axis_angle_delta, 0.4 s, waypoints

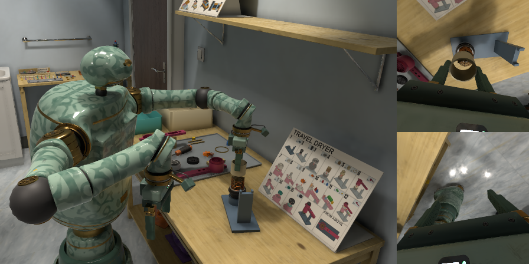R 397 -301 217, 0 0 -100, 0 -100 0, 110. L 547 169 175, -1 0 -100, 1 -100 0, 56. Base. Camera 664 -1049 792, -20 90 -38, 97 23 3

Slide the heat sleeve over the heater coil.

right position: 0.0 0.1 0.0
left position: 0.4 -0.7 -0.3; rotation: -0.71 -0.70 -0.07 0.4; gripper: 5.0
base: 0.0 0.0 0.0
